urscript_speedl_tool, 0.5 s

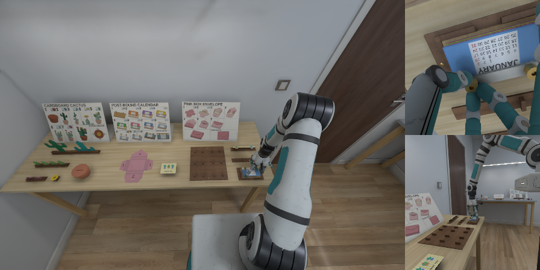R 350 890 499, 0 100 0, -37 0 93, 10, tips 0 -14 146, 98 -32 141, 7 9 146, -7 11 146, -96 -31 143. Base. Camera 936, 0 75 66, 100 0 0

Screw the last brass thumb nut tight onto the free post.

speedl(in_tool([0.001, 0.000, 0.000, 0.00, -0.01, 1.95]), a=5)
rq_move(255)
set_thumb([0.000, 0.000, 0.000])
set_index([-0.007, 0.002, 0.004])
set_middle([0.002, 0.000, 0.001])
set_ring([0.000, 0.000, 0.000])
set_little([0.000, 0.000, 0.000])
set_base([0.000, 0.000, 0.000])
